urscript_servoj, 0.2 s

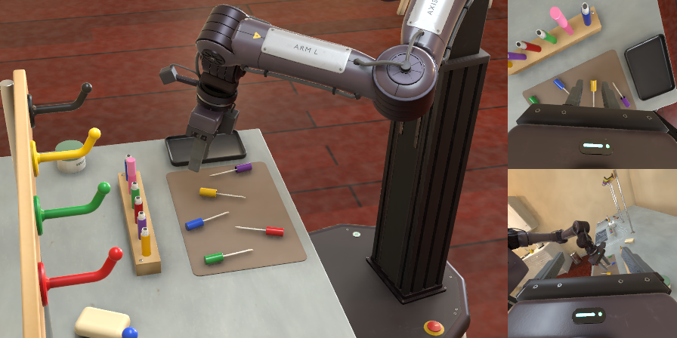R joints 40 62 -37 97 -45 53 -108, 510 -145 1136, 6 100 -7, 92 -8 -39, 110. L joints 47 37 -57 96 -83 -37 -86, 492 133 865, 20 -10 -98, -63 -77 -5, 35. Torso joints 771. Camera 923 1292 1724, -34 -74 -58, -91 40 3
servoj([0.6895, 1.0871, -0.6539, 1.6888, -0.7906, 0.9185, -1.8931]) # right
rq_move(0) # right
servoj([0.8268, 0.6439, -0.9989, 1.6783, -1.4491, -0.6411, -1.5051]) # left
rq_move(173) # left
set_torso([0.771])

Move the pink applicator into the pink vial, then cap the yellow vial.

servoj([0.6884, 1.0876, -0.6541, 1.6886, -0.7902, 0.9190, -1.8942]) # right
servoj([1.0489, 0.6065, -1.2814, 1.5590, -1.4620, -0.4471, -1.3480]) # left
